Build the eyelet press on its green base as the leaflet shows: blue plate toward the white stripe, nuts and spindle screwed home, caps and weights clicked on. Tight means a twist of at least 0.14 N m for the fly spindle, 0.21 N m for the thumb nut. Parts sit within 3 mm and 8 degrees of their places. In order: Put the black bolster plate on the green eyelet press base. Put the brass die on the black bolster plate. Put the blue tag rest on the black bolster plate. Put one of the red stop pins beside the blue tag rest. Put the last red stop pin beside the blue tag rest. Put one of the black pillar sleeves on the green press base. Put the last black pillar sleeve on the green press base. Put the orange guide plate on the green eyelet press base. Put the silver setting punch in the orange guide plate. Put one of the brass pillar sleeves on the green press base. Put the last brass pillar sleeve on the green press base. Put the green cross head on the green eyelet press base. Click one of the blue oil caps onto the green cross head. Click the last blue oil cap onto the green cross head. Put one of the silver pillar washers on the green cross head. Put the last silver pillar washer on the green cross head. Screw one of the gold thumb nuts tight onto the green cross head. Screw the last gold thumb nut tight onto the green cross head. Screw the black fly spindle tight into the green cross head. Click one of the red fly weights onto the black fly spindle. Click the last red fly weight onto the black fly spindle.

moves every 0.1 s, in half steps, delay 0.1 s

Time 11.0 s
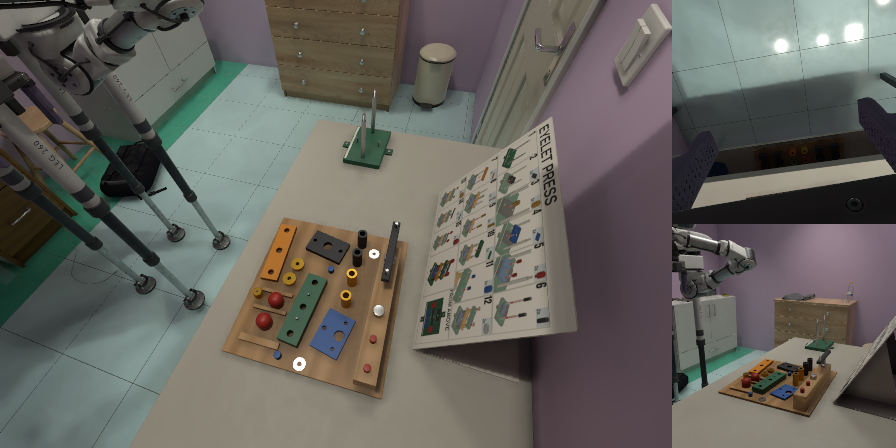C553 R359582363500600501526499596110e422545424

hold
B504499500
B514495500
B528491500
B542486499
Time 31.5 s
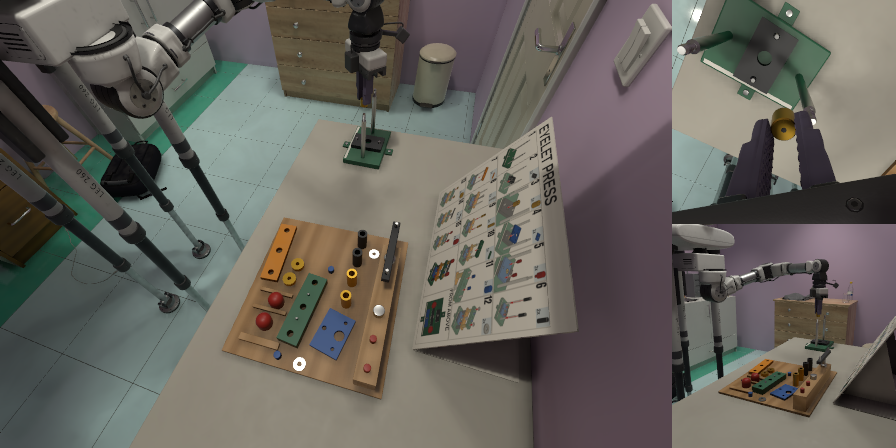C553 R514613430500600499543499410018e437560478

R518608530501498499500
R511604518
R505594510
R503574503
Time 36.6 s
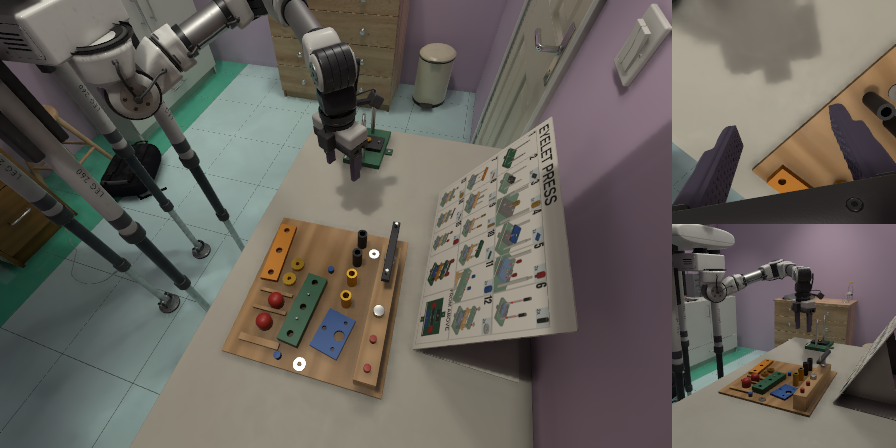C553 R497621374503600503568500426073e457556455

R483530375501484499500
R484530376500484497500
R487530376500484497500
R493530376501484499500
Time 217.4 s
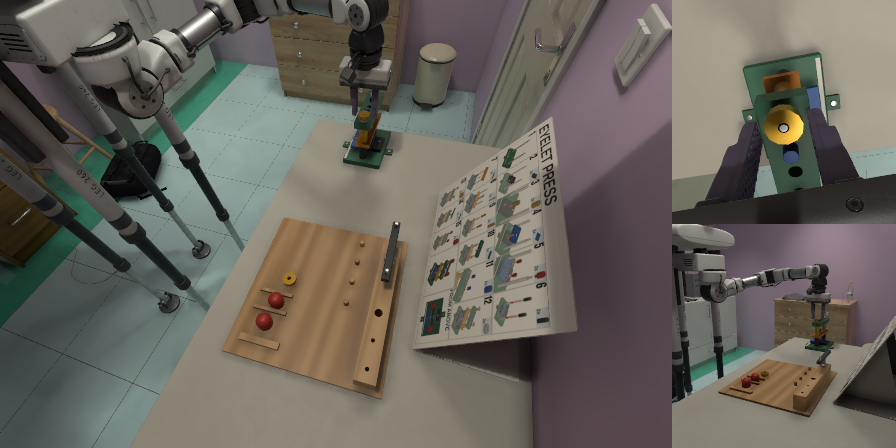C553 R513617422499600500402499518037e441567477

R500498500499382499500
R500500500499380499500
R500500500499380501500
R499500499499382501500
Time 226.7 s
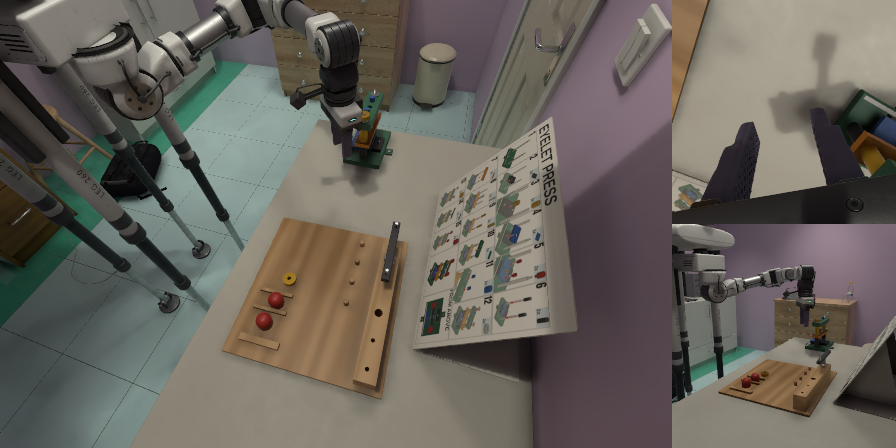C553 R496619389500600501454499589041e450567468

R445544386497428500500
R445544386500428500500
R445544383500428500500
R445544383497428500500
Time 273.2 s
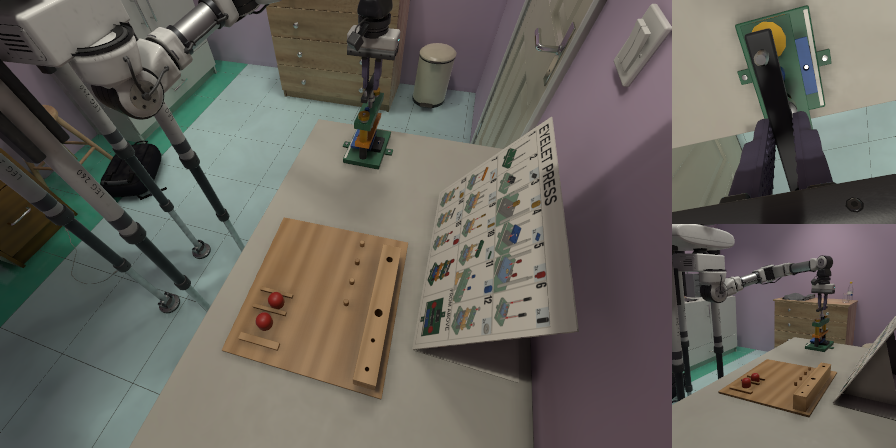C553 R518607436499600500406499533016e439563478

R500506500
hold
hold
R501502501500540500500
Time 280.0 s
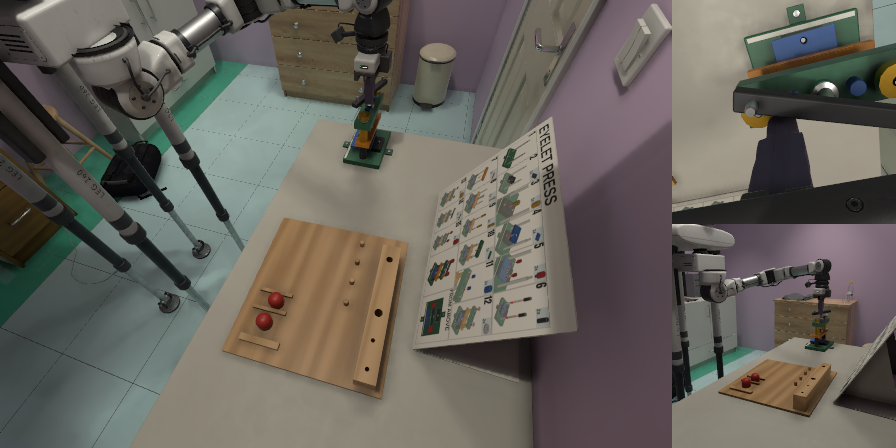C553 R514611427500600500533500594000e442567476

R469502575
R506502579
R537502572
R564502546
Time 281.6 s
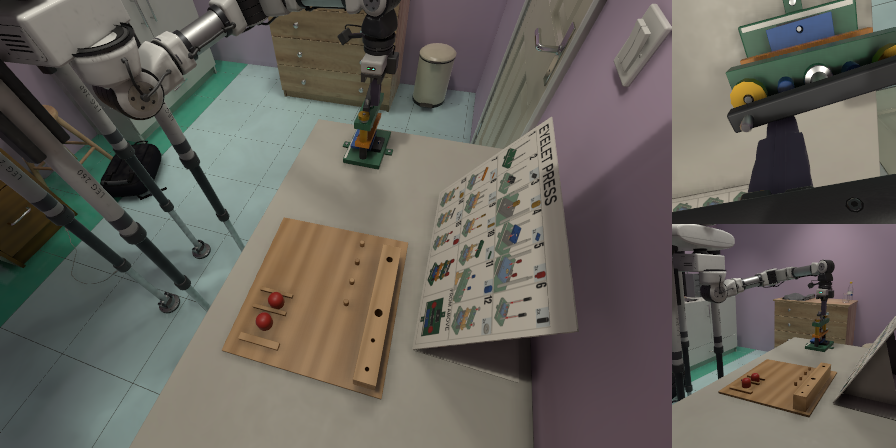C553 R519612426500600500533500594000e444567474

hold
hold
hold
R504500498
R508500497
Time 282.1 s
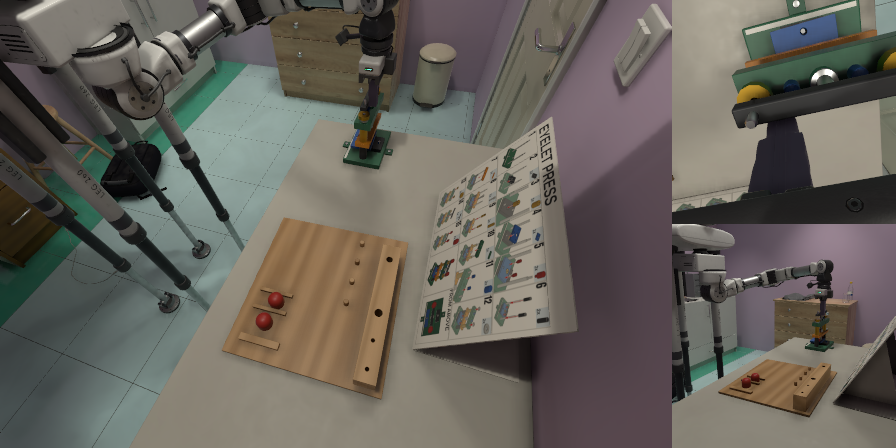C553 R518612425500600500533500594000e444567475

R508500497
hold
hold
hold
R501484501
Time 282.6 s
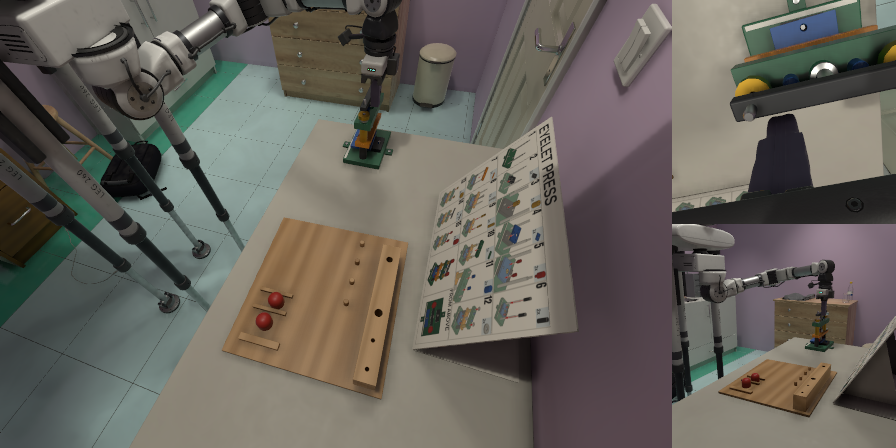C553 R520612425499600500533500594000e445568474

R499468499
R492452488500496500500
R485450472500490500500
R472468444500482500500
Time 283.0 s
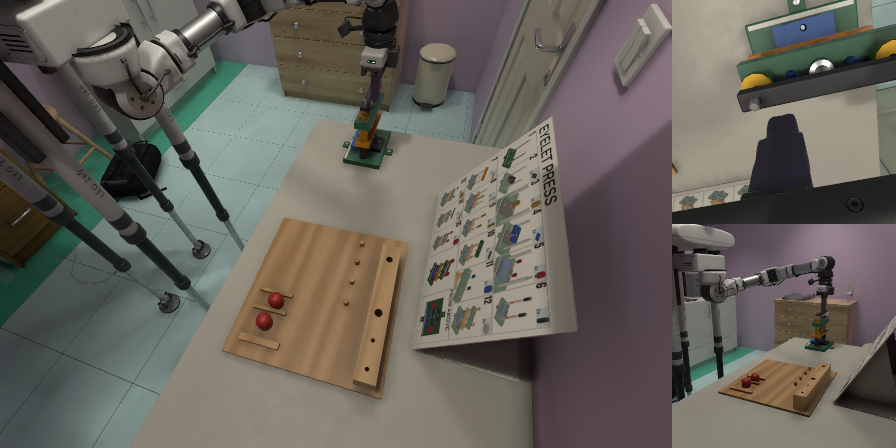C553 R519606424499600500532500595000e445565473

R459496418500474500500
R448520400500468500500
R445534394500466500540
R445538392500466500540
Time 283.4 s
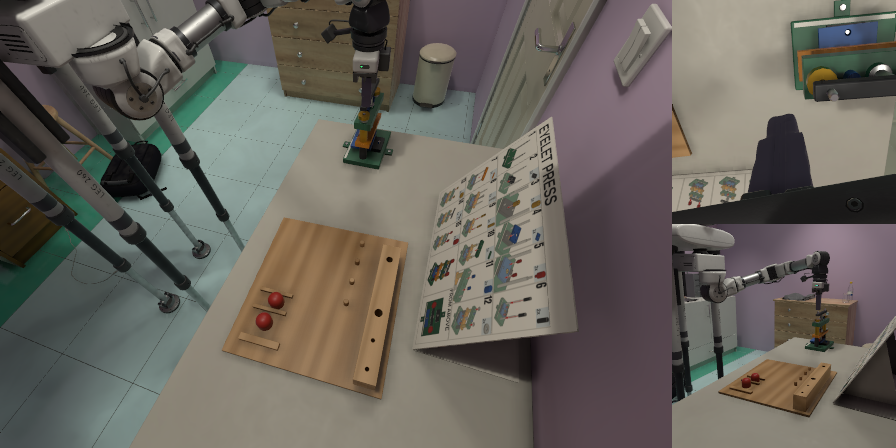C553 R511604409499600500516500599000e447561470

R442540392500466500540
R442540392499466501540
R444538393497466500534
R444538393499466501500
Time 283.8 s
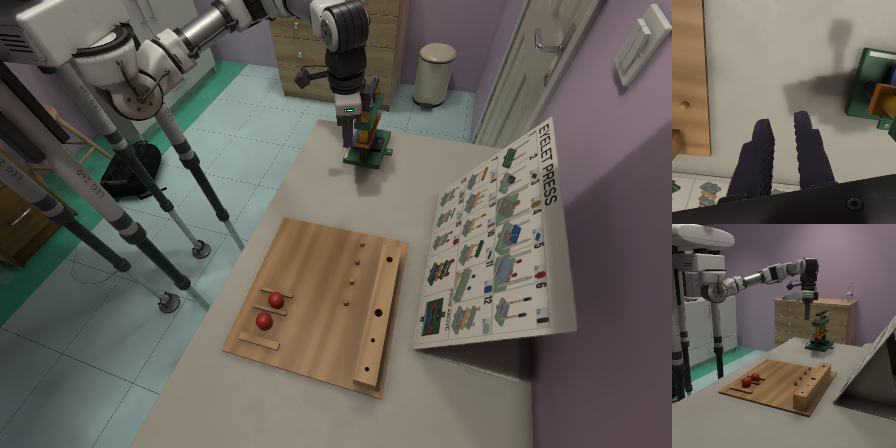C553 R499612387500600501492499600025e452561463

R444538393500466500500
R445540392500464500500
R445540392499464499500
R442540392497466500500
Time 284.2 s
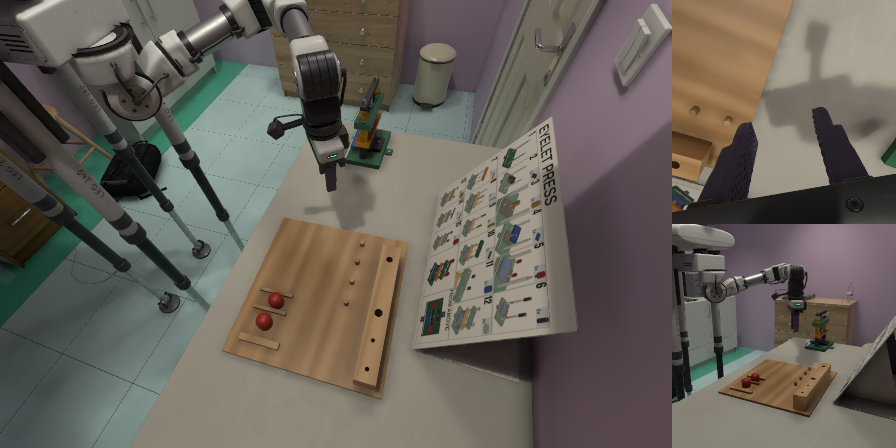C553 R488620365500600501467499595044e461561451

R442538392499466501500
R444538393499466501500
R444538393500466500500
R444538393499466499500
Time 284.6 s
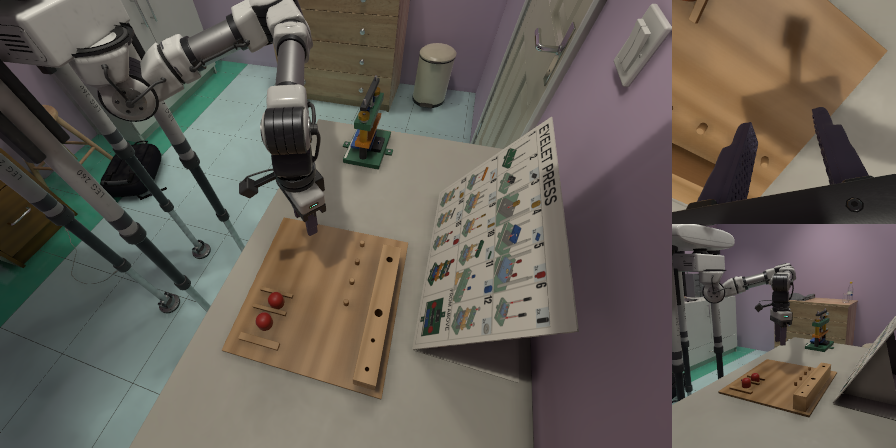C553 R476628343499600501445499584044e468561432

R442538392499466499500
R444538393499464499500
R445538394499466501500
R450536404499470501500
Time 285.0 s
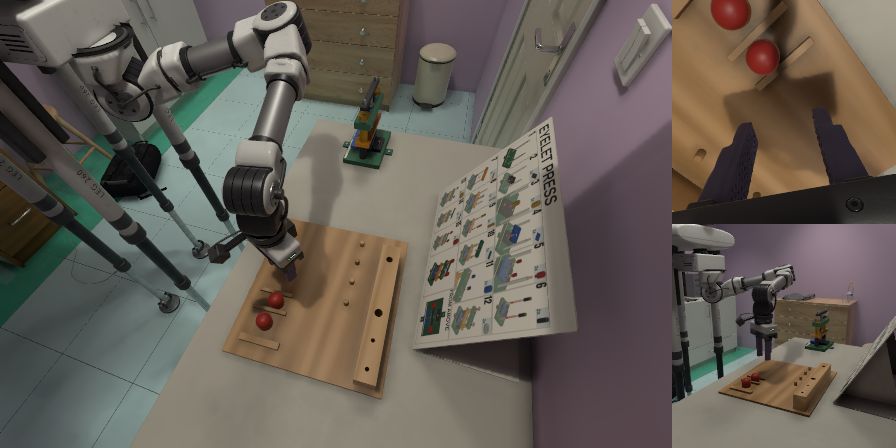C553 R464636321500600501426499568044e472563410

R457532419500474500500
R473530447499482499500
R486528474
R497520492
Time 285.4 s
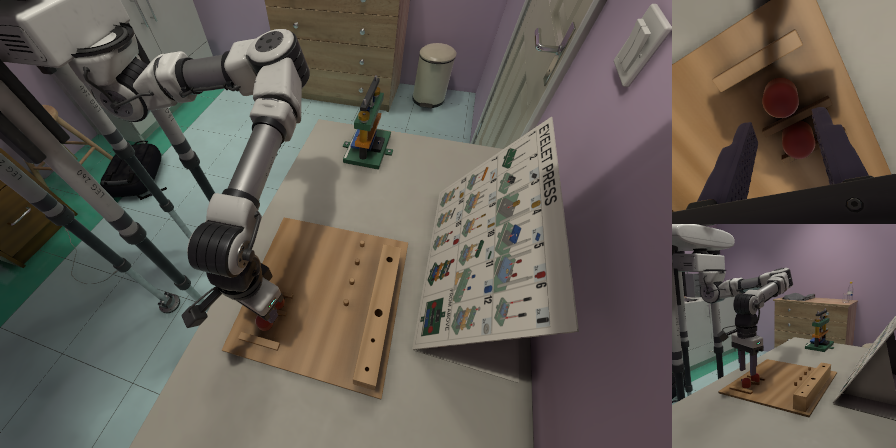C553 R455643304499600501415499553044e471567391

R499508499500500500500
R500500500
hold
R500500500
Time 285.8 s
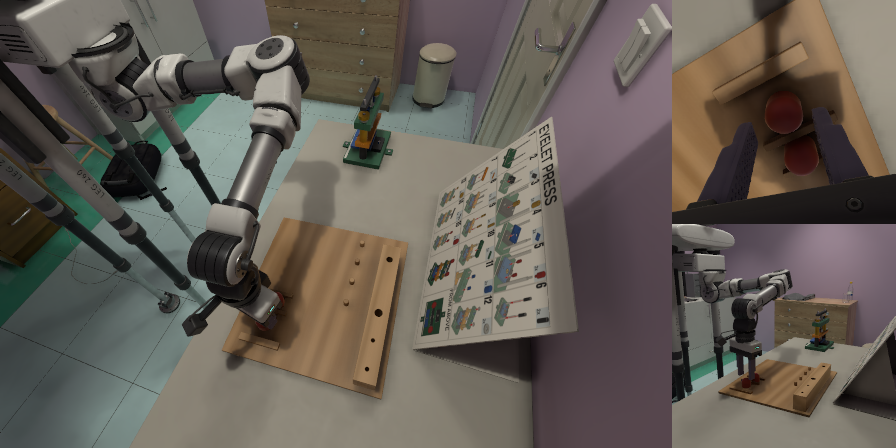C553 R455646303499600501415499552044e471568390

R500510500
R500522500
R500532500
R499536501
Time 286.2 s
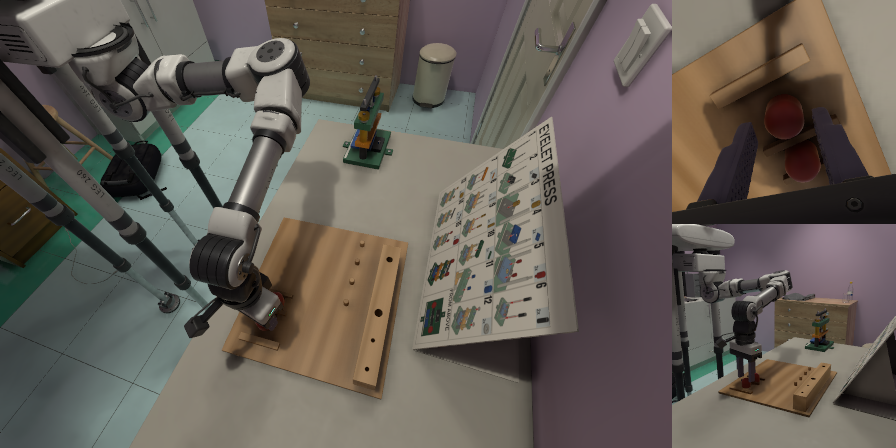C553 R455648303499600501415499552044e471570390

R500528500
R500518500
hold
hold
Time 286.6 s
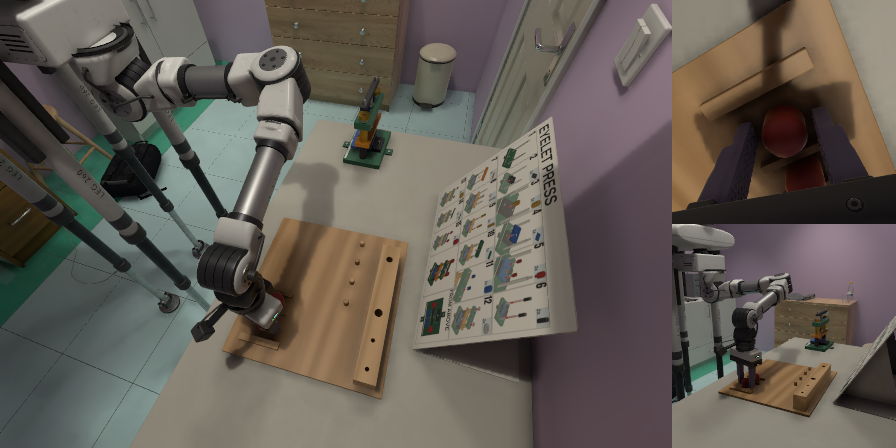C553 R455654303499600501415499552044e472572389

R500500500
R500500500499498501476
hold
R500500500500500500500
hold
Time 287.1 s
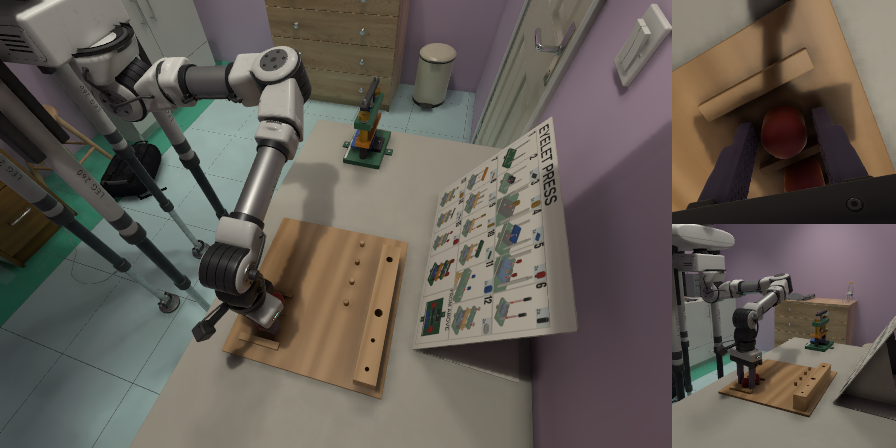C553 R455654303499600500414499552038e472573390

hold
hold
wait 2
R500484500
R502464504
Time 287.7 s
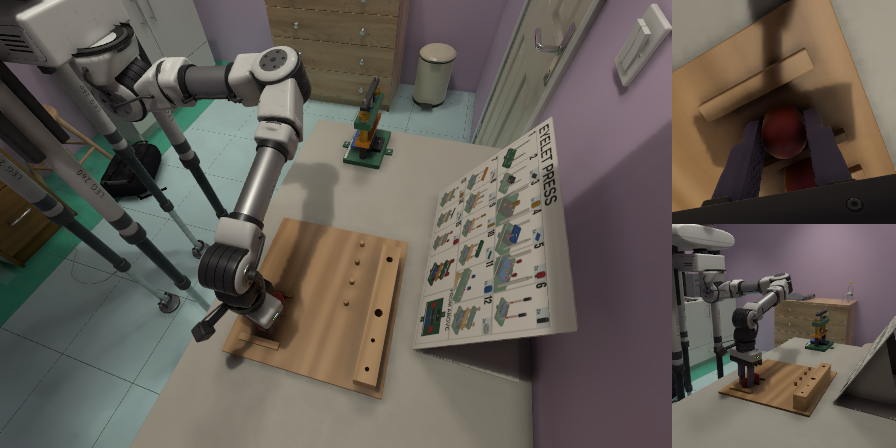C553 R455654303499600501415499552031e472573389

R508440518
R518428539500498500500
R535434568500496500500
R546448595500494500500
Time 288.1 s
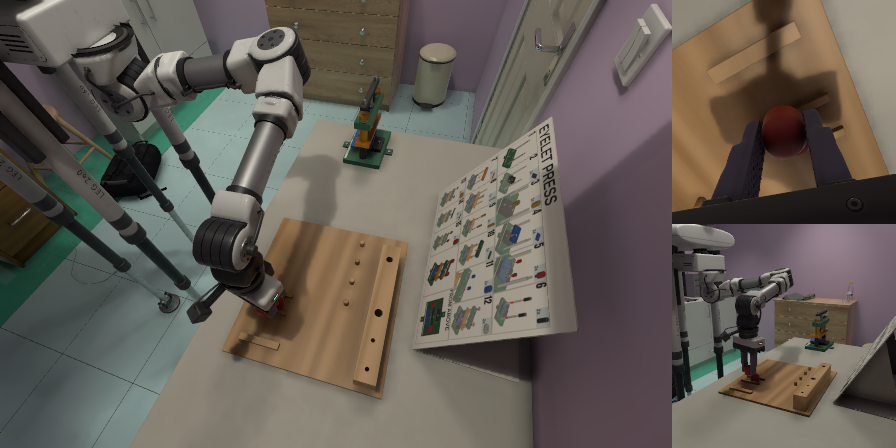C553 R457641309499600500414499551031e472567395

R554458610500494500500
R555458614500494500500
R555458614501494501500
R555458614501494501500
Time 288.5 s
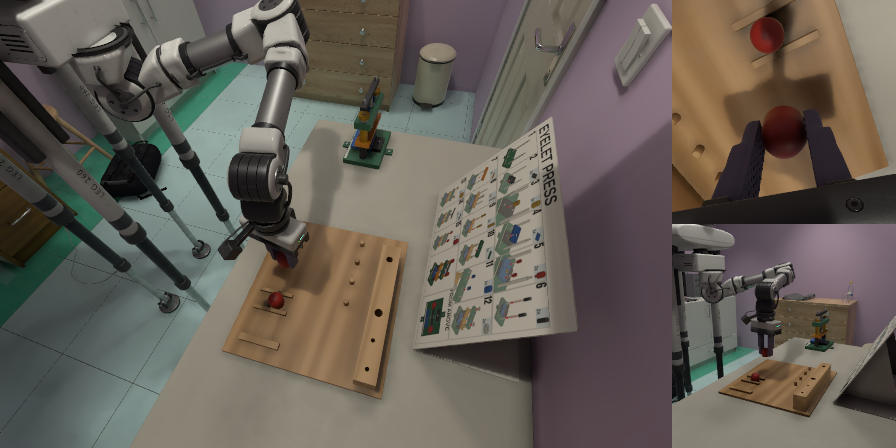C553 R468632331499600500412500547031e471560418

R554458615
R555456614501494499500
R555456614501494499500
R555458614503494500500
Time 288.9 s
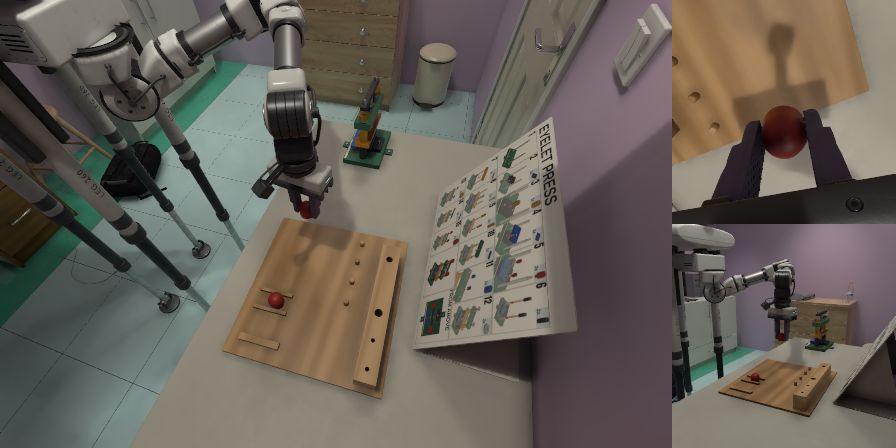C553 R480624354500600500410500544031e464556441

R555458614501494501500
R555458614500494500500
R555458614500494500500
R554456615500494500500
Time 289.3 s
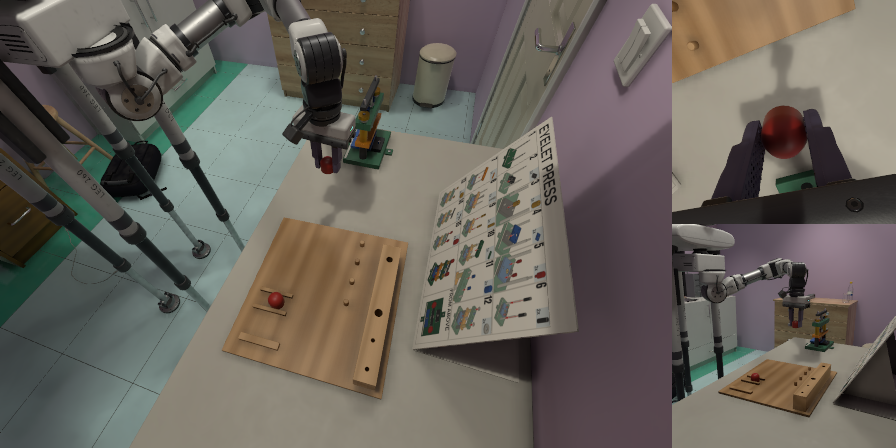C553 R491615378499600500409499540031e454555458

R555458614503494500500
R555458614503494500500
R554458613501494499500
R552458611500494500500
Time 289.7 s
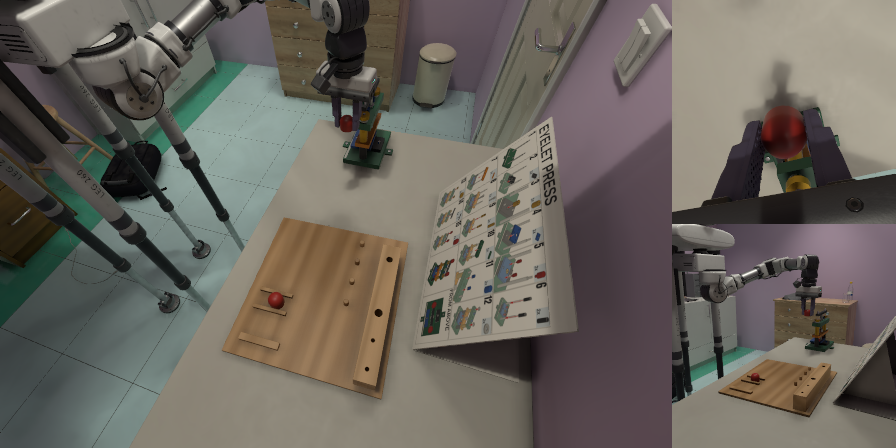C553 R502606401499600500407499537031e445554469

R549468603500494500500
R543484586
R528504556
R514516526
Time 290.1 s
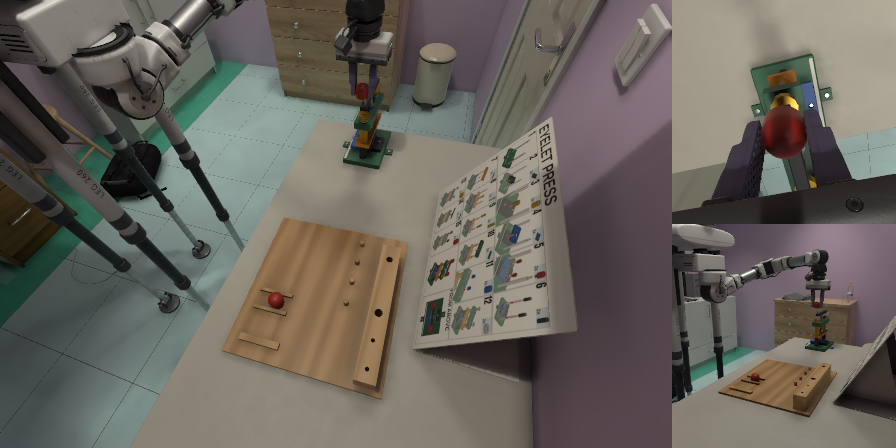C553 R512601421499600500406499533031e440554473

R503514508501498499500
R500506500
hold
hold
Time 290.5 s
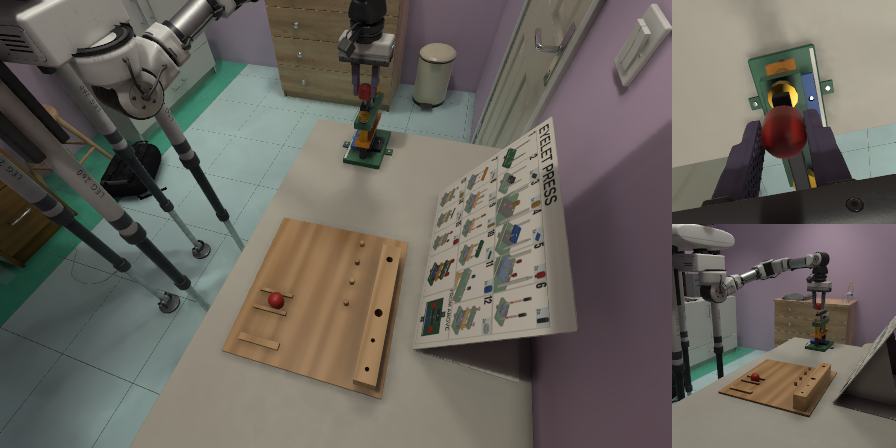C553 R513603423500600500406500533031e439555474

R500504500
R500508500
R500514500501500501500
R500516500
